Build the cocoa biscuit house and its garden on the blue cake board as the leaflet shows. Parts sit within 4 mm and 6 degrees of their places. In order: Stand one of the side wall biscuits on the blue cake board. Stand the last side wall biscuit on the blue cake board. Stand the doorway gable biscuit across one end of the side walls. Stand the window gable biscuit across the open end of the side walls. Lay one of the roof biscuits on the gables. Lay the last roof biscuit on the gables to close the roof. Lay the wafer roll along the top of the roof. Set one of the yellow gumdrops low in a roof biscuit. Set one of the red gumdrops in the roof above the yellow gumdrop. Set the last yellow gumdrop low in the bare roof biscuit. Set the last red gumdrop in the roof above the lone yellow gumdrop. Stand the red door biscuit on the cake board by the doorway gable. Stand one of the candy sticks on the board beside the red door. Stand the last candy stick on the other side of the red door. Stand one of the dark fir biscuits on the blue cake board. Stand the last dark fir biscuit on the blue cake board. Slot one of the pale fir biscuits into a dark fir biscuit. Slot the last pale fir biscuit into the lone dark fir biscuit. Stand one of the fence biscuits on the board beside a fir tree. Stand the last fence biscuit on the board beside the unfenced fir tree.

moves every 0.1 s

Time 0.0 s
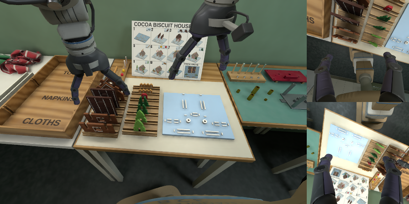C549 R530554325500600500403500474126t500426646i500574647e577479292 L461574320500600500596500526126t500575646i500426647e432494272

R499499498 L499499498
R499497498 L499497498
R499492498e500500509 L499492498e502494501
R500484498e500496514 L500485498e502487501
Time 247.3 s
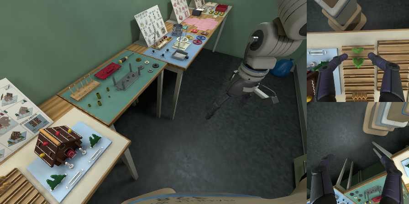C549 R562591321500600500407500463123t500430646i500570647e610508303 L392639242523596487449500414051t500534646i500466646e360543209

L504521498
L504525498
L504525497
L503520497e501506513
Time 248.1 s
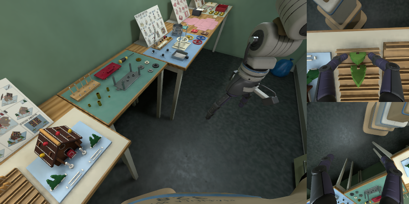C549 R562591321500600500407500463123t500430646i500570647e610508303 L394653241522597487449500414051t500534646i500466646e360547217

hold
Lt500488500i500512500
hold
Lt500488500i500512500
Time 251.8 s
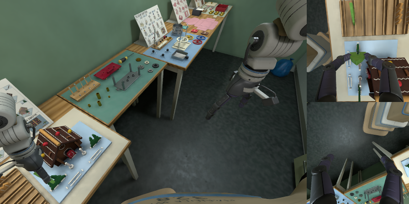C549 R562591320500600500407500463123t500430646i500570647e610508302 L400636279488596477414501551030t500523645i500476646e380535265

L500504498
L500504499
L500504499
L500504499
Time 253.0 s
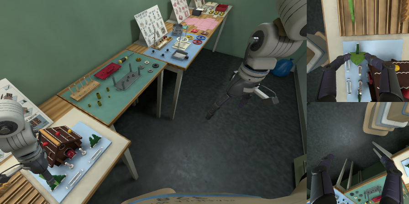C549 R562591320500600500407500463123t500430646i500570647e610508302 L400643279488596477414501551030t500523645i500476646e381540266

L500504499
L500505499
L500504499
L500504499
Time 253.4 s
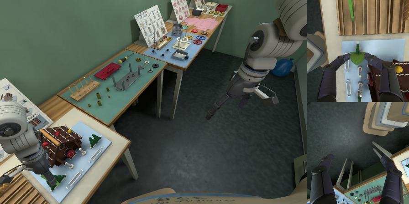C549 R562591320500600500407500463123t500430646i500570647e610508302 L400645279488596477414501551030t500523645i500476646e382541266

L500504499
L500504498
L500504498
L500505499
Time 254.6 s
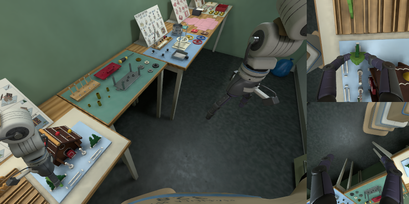C549 R562591320500600500407500463123t500430646i500570647e610508302 L399652279488596477414501551030t500523645i500476646e383547267

hold
L500499499
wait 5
Lt500495499i500510498
L500499499t500499500i500502500
L500498499t500501500i500499500
Lt500503500i500497500
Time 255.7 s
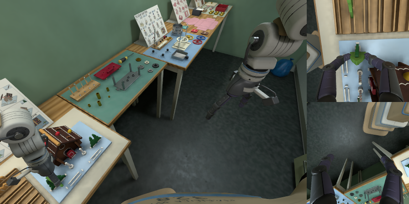C549 R562591320500600500407500463123t500430646i500570647e610508302 L399652279488597477414501551032t500524646i500475646e383547267

Lt500507500i500494500
Lt500510500i500491500
Lt500507500i500494500
hold
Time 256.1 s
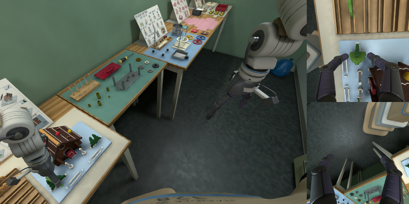C549 R562591320500600500407500463123t500430646i500570647e610508302 L399652279488597477414501551049t500533646i500468646e383547267

hold
hold
L501487499500499500500
L501475498501497500500
L500467491504487502500
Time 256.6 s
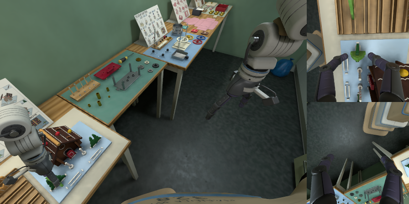C549 R562591320500600500407500463123t500430646i500570647e610508302 L400649279488597477413501550050t500534646i500467646e381544266

L498466483506477503500
L496469478508469503500
L493474475508465503500
L491480473508464503500
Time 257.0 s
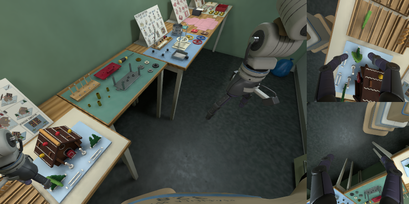C549 R562591320500600500407500463123t500430646i500570647e610508302 L398635271491598484401493510050t500534646i500467646e371538253

L489484472507464502500e479492461
L488488470507463501500
L486492469507463500500
L484497469507463500500
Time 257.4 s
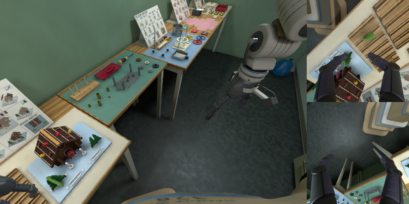C549 R562591320500600500407500463123t500430646i500570647e610508302 L394631261495599491407492463050t500534646i500467646e362537234

L483502471506464500500
L483509473505466499500
L484515476504470498500
L488518483503480499500
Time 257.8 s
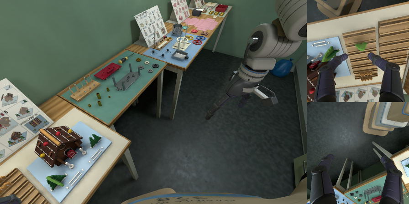C549 R562591321500600500407500463123t500430646i500570647e610508303 L387633250499600498437498422050t500534646i500467646e360540212

L493517490502490500500
L498510496
L500503499500499500500
L501499499
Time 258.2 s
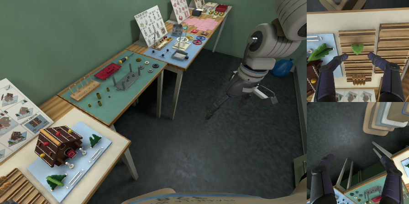C549 R562591321500600500407500463123t500430646i500570647e610508303 L384639247500600500449500414050t500534646i500467646e360542208

hold
hold
hold
L501498500
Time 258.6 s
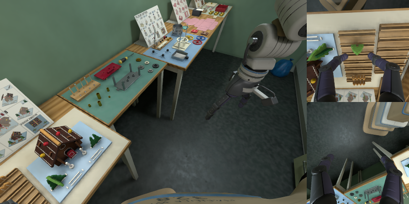C549 R562591321500600500407500463123t500430646i500570647e610508303 L384639247500600500449500414050t500534646i500467646e360542208

L502498500
hold
hold
hold
L501510500
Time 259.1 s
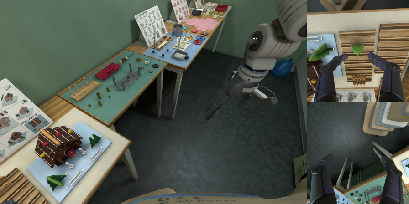C549 R562591321500600500407500463123t500430646i500570647e610508303 L385639247500600500449500414050t500534646i500467646e360542208

L501521500
L500526500
L500524500
L501520499
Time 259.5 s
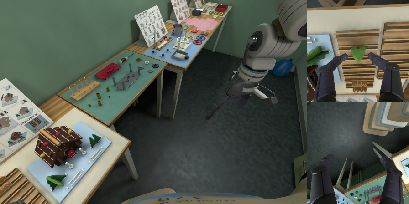C549 R562591321500600500407500463123t500430646i500570647e610508303 L385648247500600500449500414050t500534646i500467646e360545214

L501514498
L501507499
L501501499
hold
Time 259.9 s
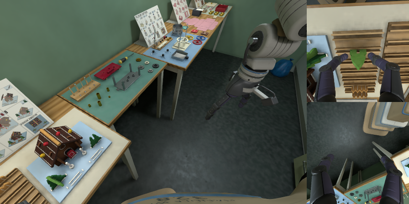C549 R562591321500600500407500463123t500430646i500570647e610508303 L385654247500600500449500414050t500534646i500467646e360546216

hold
Lt500495500i500506500
Lt500489500i500512500
Lt500489500i500512500
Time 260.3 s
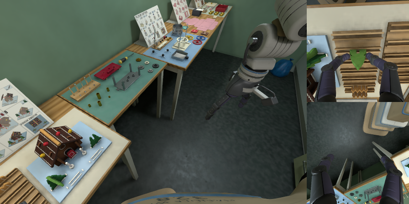C549 R562591321500600500407500463123t500430646i500570647e610508303 L385654247500600500449500414035t500526646i500474647e360546215

Lt500498500i500501500
Lt500497499i500506498
Lt500493498i500511496
L501497499t500491497i500514495
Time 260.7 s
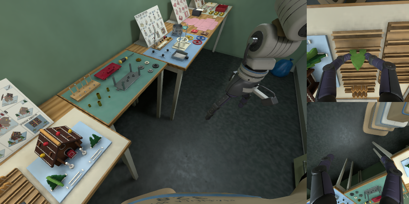C549 R562591321500600500407500463123t500430646i500570647e610508303 L385654247500600500449500414031t500524646i500477646e360546215

L501487500i500513496
L502475501501501500500t500491498i500513497
L508463507500504500500
L515456515500509500500
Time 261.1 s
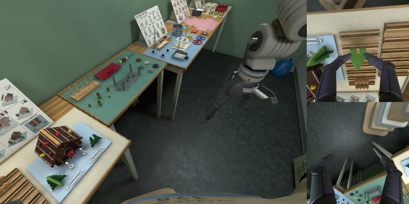C549 R562591321500600500407500463123t500430646i500570647e610508303 L387642250500600501446501416030t500523646i500477646e360543212

L522456526500518500500i500514496
L527462535499525501500
L532468541499530501500
L533474545499532500500e516480564
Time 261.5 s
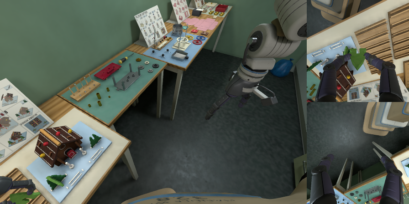C549 R562591321500600500407500463123t500430646i500570647e610508303 L396629262500600501423500437030t500523646i500477646e361538229

L533478547499533500500e522477563
L531482547500532500500e527479556
L531486549500532500500e531480552
L530490551500533500500e536483549
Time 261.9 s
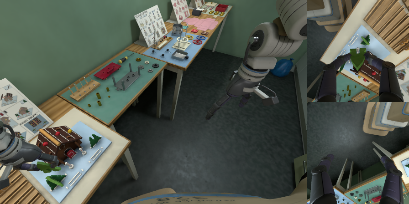C549 R562591320500600500407500463123t500430646i500570647e610508302 L411621286500600500401500486030t500523646i500477646e372529253

L528493553501533500500e538490544
L527497554501533500500e540495540
L525502554501531499500e541500536
L522507553501529500500e543506533
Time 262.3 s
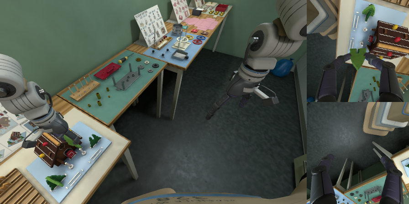C549 R562591320500600500407500463123t500430646i500570647e610508302 L422621309500600499405500532030t500523646i500477646e389526271

L517515547502523500500e540516528
L513522538501516500500
L507523524501508500500
L502521511502503500500
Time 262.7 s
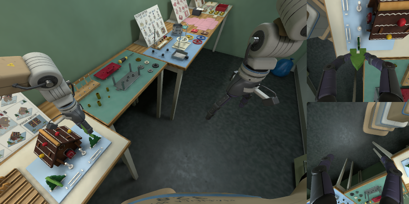C549 R562591320500600500407500463123t500430646i500570647e610508302 L427629323500600499414501551030t500523646i500477646e404532280

L499512502
hold
hold
hold
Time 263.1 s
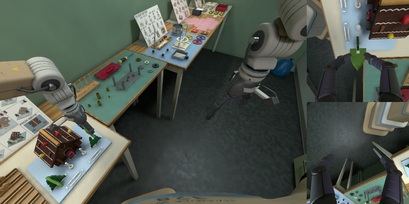C549 R562591320500600500407500463123t500430646i500570647e610508302 L427631324500600501414500551030t500523646i500477646e404535281

hold
hold
L498500497
L497500497
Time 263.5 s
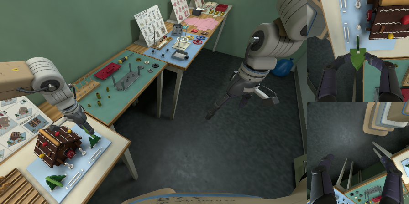C549 R562591320500600500407500463123t500430646i500570647e610508302 L426632324500600501414500551030t500523646i500477646e404535281

L498499497
hold
hold
hold
L499501498499500499500
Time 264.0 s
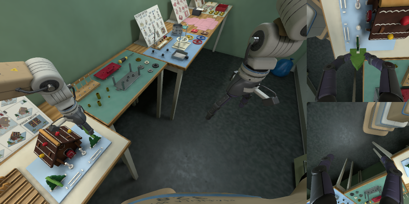C549 R562591320500600500407500463123t500430646i500570647e610508302 L426632324500600501414500551030t500523646i500477646e404535281

L499503498
L500504498
L499504499
L499504499
